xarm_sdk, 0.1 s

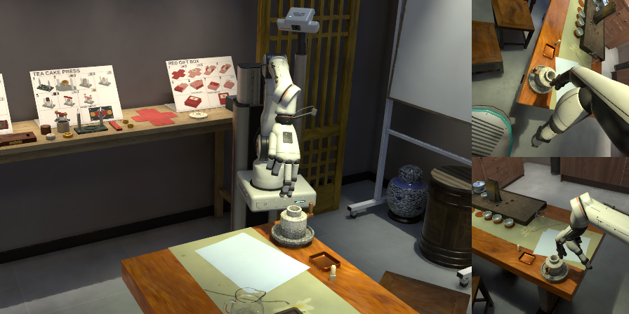R 504 -91 188, -36 -9 -93, 93 -6 -36, 136, tips 21 -16 175, 34 149 177, 9 149 178, -14 57 94, -31 55 85. Camera 2177 -654 926, -91 21 -36, 22 97 2
arm.set_servo_cartesian([503.9, -90.9, 187.5, -159.0, 6.3, 88.8])
arm.set_gripper_position(850)
arm.move_thumb(21.4, -15.8, 175.2)
arm.move_index(34.0, 148.9, 176.9)
arm.move_middle(8.8, 149.1, 178.0)
arm.move_ring(-13.7, 56.6, 93.6)
arm.move_little(-30.5, 55.1, 84.5)

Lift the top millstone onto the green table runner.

arm.set_servo_cartesian([526.5, -80.6, 179.3, -164.0, 4.9, 101.8])
arm.move_thumb(21.2, -15.5, 175.3)
arm.move_index(34.1, 149.1, 177.1)
arm.move_little(-30.3, 55.1, 84.3)
